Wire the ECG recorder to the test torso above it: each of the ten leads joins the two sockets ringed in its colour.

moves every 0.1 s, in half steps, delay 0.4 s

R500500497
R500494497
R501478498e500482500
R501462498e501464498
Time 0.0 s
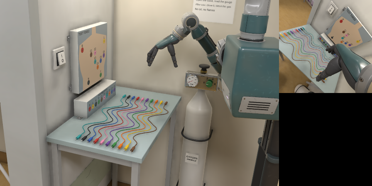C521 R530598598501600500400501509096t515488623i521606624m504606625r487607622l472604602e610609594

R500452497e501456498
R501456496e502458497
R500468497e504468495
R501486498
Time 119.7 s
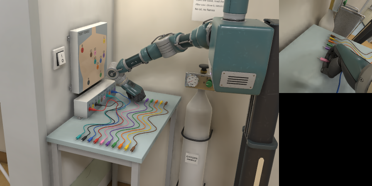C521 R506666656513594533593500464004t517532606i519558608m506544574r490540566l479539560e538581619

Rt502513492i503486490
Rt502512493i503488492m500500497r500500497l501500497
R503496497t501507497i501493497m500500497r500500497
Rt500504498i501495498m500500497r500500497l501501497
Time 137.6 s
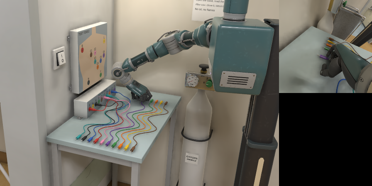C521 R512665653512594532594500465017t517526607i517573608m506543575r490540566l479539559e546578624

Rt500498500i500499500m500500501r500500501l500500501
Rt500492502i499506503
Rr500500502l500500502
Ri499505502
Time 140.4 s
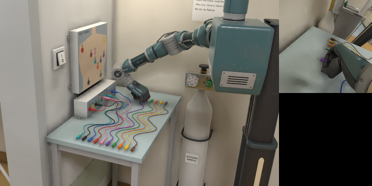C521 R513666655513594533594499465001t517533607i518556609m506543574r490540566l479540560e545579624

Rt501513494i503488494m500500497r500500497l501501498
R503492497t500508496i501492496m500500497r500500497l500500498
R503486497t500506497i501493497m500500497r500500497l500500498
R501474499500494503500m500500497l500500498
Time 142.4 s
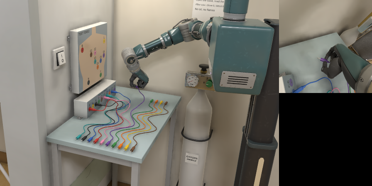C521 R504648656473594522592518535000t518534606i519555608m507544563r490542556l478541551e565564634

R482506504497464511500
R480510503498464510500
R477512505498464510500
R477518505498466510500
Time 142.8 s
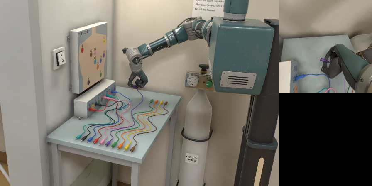C521 R500648657462592512578525558000t518534606i519555608m507544563r490542556l478541551e570562635

R477522505498470510500t500507496i502492495m500501500r500501500
R477526505499476507500t500509495i502491494
R477526505499484504500t500510495i502489493
R482522504500490503500t501511494
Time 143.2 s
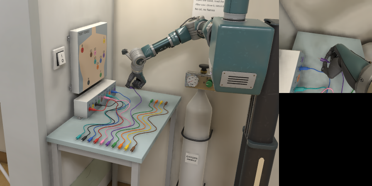C521 R495651658454589499558531575000t518534606i519555608m507544563r490542556l478541551e574562635

R489516503500496503500
R494508500t501507496i497493496m500500499r500501499l500501499
R497502500t502507497i496494497
hold
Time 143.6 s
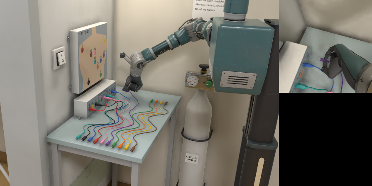C521 R490656659452587491545534583001t517534606i522555608m507545563r490543556l478541551e572563635

hold
hold
R493498504499496493500
R484496510496492487500
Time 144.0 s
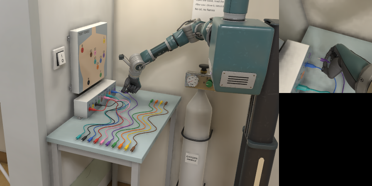C521 R488658660451587490544534583001t517534606i519555608m507545562r490543555l478542551e570565634

R477492511494490486500
R480492511496492487500e466500494
R484494507497494491500
R489496506
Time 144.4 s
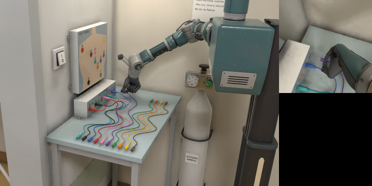C521 R487658660454588489543533584001t517534606i519555608m507545562r490543555l478542551e569565634

R493500501
R494500500
R496498499
R499494499
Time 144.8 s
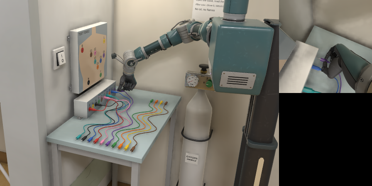C521 R483657662461591484541533585001t517534606i519555608m507545562r490543555l478542551e563565633

hold
R500494500
R499496499
R496498499
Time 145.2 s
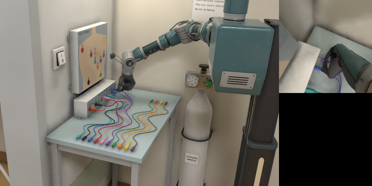C521 R482657663461591484541533585001t517534607i519555608m507545562r490543555l478542551e561566633

R496500499
R496500501t502508496i502492495m500500501
R496500501t502509495i502491494
Rt503511494i503490493
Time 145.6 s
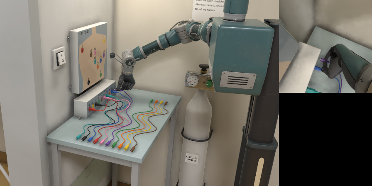C521 R482657663461591484541533585001t517534607i519555608m507545562r490543555l478542551e561566633

R496498499t503512493i502488492
Rt503514492i500487491
Rt504515492i496485490
hold
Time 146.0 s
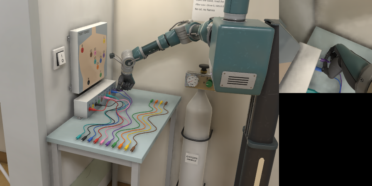C521 R481657663461591484542533585001t516534606i519555608m507545563r490543555l478542551e560566632

Ri503486491
Rt505515492
R501498499t506520487i504481486r500500501l501499501
R501498499501500501500t507526481i506476479
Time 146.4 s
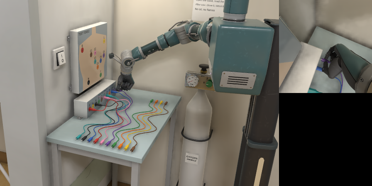C521 R481657663461591484541533585000t515535606i519555608m507545563r490543555l478542551e560567632

R500498497501498504500t507527481
Rt507528480i507475478
R499496499501498504500l500500499
R494496500
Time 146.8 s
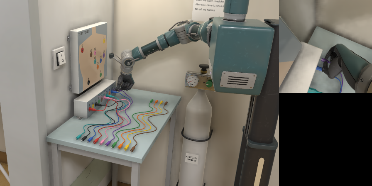C521 R480657663461591484541533585000t516535606i519555608m507545563r490543556l478542551e560567632

R490494501501498504500
R489494503
R489494503
R486494503
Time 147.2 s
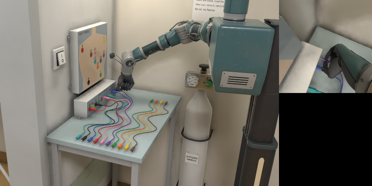C521 R480657663459590484539533586000t516536606i519555608m507545563r490543556l478541551e561566633

R484494504
R482494504
R480494505
R482494504
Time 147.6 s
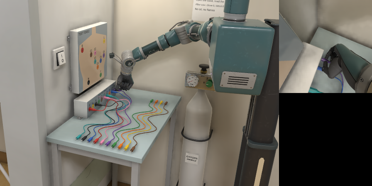C521 R479657663459590484538533586000t516536606i519555608m507545563r490543556l478541551e560567632

R483492503t507527480r500500499
hold
hold
R496496501500500500500
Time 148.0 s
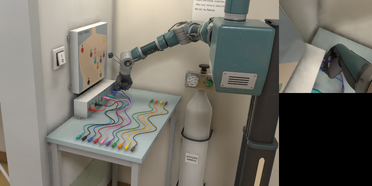C521 R478657664459590484538533586000t515536606i519555608m507545563r490543556l478541551e559567632

R506498497t505521486i505479484
R507500499t502508496i502492496
R504500496t499500500i500501500
Rt499499500
Rt499498500i499502500
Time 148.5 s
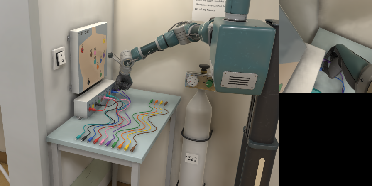C521 R478657664459590484539533586000t515536606i519556609m507545563r490543556l478541550e559567632

Rt500497500i499502500
Rt501494500i499507499m500499502r500499502l500499501
R503498497t502492500i499508499m500499505l500499503
Rt502496500i499505499m500500506r500498506l501498506
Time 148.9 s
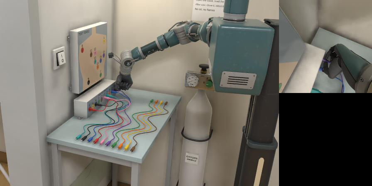C521 R478657664459590484538533586002t515535606i519557609m507545563r490543556l478541550e559567632

Rt502500501i500501500m500500506r500499504
Rm500500505
R507492499t501502500m500499505r500498503l500500502
R511484500r500498503
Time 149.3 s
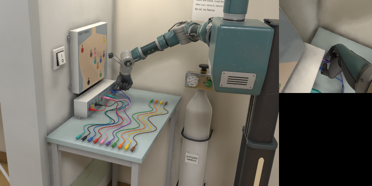C521 R478657664459590484538533586012t516527606i517565608m507544566r490542558l478540552e560567632

R516474502r500499503l500500502
R518470502
R521474499501506499500r500501501l501500502
R521484493503514497500r500501501
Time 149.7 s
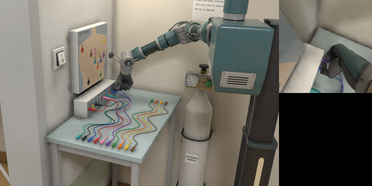C521 R479657664459590484538533586010t517529607i518565608m507544573r490540563l478539557e560567632

R526488486503522494500l500500501
R533488485503528494500
R538486482504532496500
R541488479504534496500
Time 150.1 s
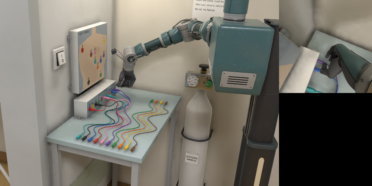C521 R482652665459590485540533586010t518529606i518565608m507544574r490540565l479539559e565564634

R543488478504536493500
R541488479504536493500t500497500i500503500
R540490478504536493500t499492501i499508500
R540492478504536493500t498487502i498513499
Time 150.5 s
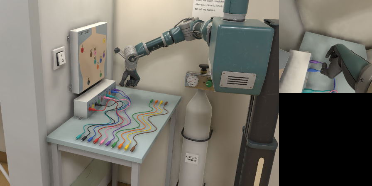C521 R489650662460592496559529576010t518529606i518565608m507544574r490540566l478539560e567563634

R538492479504536493500t497484508i498516508
R538492479503536494500t498485513i498517516
R536494479503536494500t500488514i500509514
R536494479504536493500i500504507
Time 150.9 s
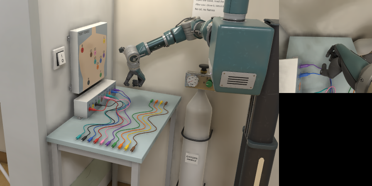C521 R497648659464593508575524561015t517526606i517568608m507544574r490540566l478539560e568562634

R536496479504536493500
R534496481504536493500t500499501
R533496482504536493500
R528496483506536494500
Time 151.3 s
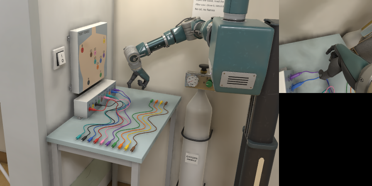C521 R505646655472594520591519537046t515505622i515589624m507544574r490540566l478539560e568563634

R527498485504536496500e490498498
R524500485503536494500
R519500487503532494500
R514504489503528494500
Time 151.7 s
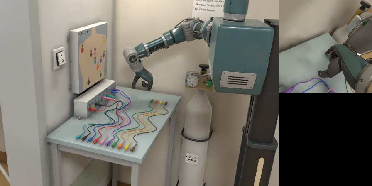C521 R512646652483594529598513513047t516504624i515589625m507544574r490540566l478539560e567563634

R509502492503522497500
R506502494503516497500
R501502496501512499500
R501502496501508499500
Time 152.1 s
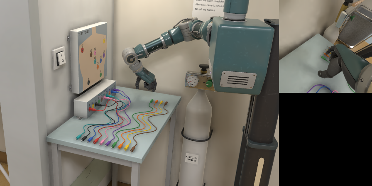C521 R517646649494594534599510489048t515504624i515589625m507544574r490540566l478539560e565564634

hold
hold
R501498499
hold
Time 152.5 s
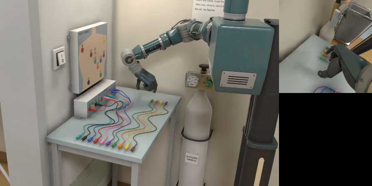C521 R518647649500593536597509478048t515504624i515589625m507544574r490540566l478539560e563565633

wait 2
R501506499
R500514497
R501524496
R501530496
R501536496500498500500
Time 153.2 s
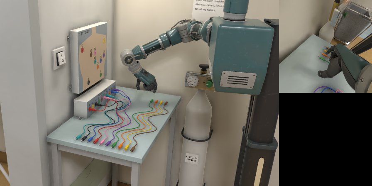C521 R518647649500593536597508478048t515504624i515589625m507544574r490540566l478539560e563565633

R500536497
R501530499
R501522499
R503512497499500501500
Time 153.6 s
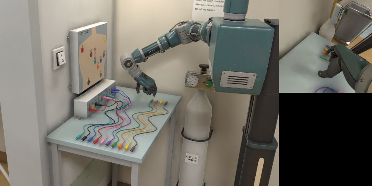C521 R518653648500593536597508478048t515504624i515589625m507544574r490540566l478539560e561567632

R503506497
hold
R500500497
Rt500501499i500498496
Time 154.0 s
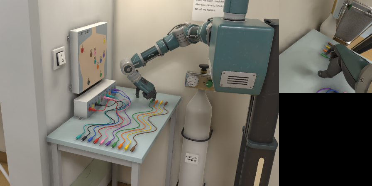C521 R517659649500593536597508478048t515504624i515589625m507544574r490540566l478539560e559570631

Rt500505498i500497500
Rt500514500i501487500m500500498r500500499l501500498
R501500499t499501496i500500497m499500500r500500501l501500500
Rt500502501i500497499m500500499r499500500l500500499
Rt500500501i500499499m500500499r500500498l500500499
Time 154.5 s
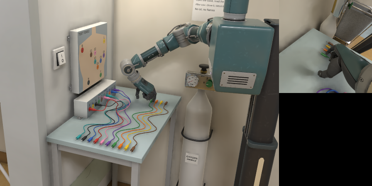C521 R517659648500593536597508478047t515504624i515588624m507544574r490540566l478539560e559570631

Rt500505499i500494498m500500497r500500497l500500498
R501502499t500498493i500502493m500500501r500500501l500500501
R501506501i500503492
R501510501500500497500t500497494i500502493
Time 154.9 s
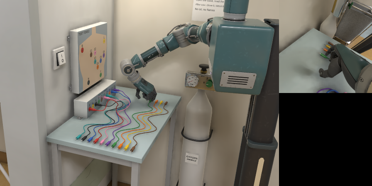C521 R517660649500593536597508478038t515510622i515583622m506544573r490540566l479539559e559570631

R501512501500500494500t500503491i500498492m500500501
R501514501499500493500t500505491i500497494
R503512503t500506498i501496499
R501510501499500496500t500512498i501489497m500500498r500500498l501500498
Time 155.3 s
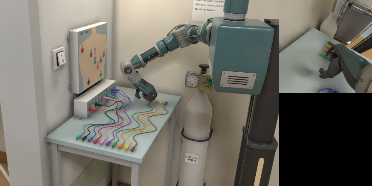C521 R517660649500593536597508478037t515511618i515581616m506543573r490540565l479539559e558571631

R503506500499500493500t501512498i502489496m500500497r500500497l501500497
R501504499499500493500t501510495i502491496m500500497r500500497
R501502499500500494500t501507495i501494498m500500497r500500497l500500498
R501502499500500497500t500495500i499505503m500500503r500500502l500500502
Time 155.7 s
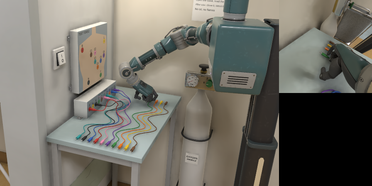C521 R517663650504594535597504478031t515515609i516578609m506543574r490540566l478539560e555573630

Rt500493501r500500502l500500502
hold
Rt500501500i500497500r500500502l500500501
Ri500496499r500500501
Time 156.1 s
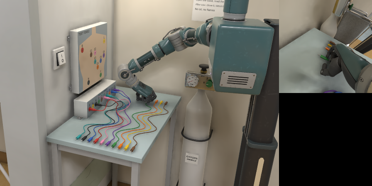C521 R518665650508594534598500478011t517528605i518566605m506544571r490540562l479539557e553574628

Rt501512496i502488495m500500498r500501499l500500499
Rt501503500i500498500m499500500r500500501l500500501
Rt501507498i501494498m500500499r500500499l501500500
Rt500496502i499504503m500500501r500500501l501500501
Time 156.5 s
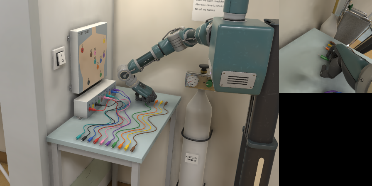C521 R518665650508594534598499478020t517522606i517571608m506544574r490540565l479539559e553575628

hold
Rt500496502i499504502
hold
hold
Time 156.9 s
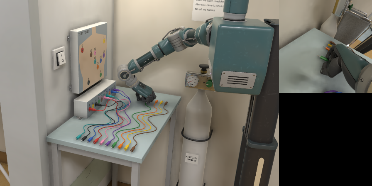C521 R518665650508594534598499478009t517530605i518564606m506543573r490540565l479539559e553575628

R503498500
R503498503
R504500504
hold
R501502499
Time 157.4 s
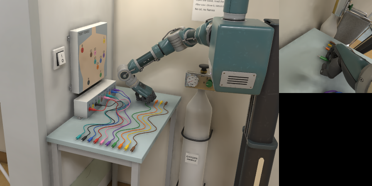C521 R518665650508594534598499478013t517527607i517567608m506543574r490540566l479539559e553575628

R501504499
R501506499
R501506499
R501498499
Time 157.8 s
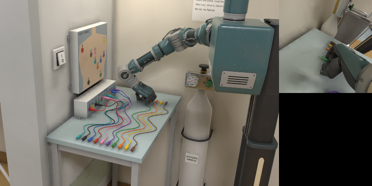C521 R518665651508594534598499478013t517527607i517567608m506543574r490540566l479539559e553575628

hold
hold
R501498496
hold
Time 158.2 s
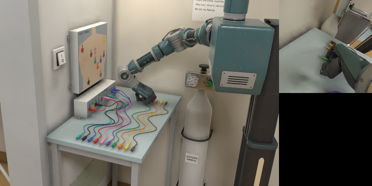C521 R518666651508594534598500478013t518527606i517567608m506543574r490540566l479539559e552575628

hold
Rt500504500i501496500
Rt500505500i501495500
Ri501495500
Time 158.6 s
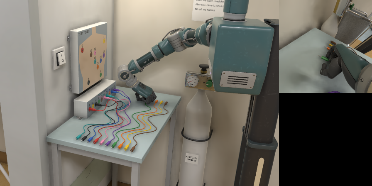C521 R518666651508594534598500478013t518527607i517567608m506543574r490540566l479539559e552575628

Ri500495500
Rt500501500i500495500
Rt500502500i501495500
Rt500503500i501495500
Rt500503500i501495500
